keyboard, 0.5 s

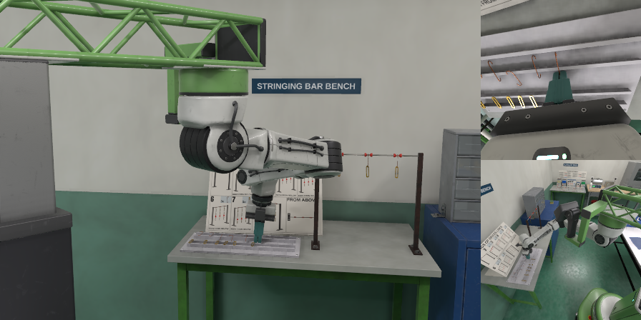R 60 492 1561, -9 99 7, 99 10 -10, 1. Base. Camera 1337, 0 14 99, 100 0 0

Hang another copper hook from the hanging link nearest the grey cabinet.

> d6 r24 s5 x1
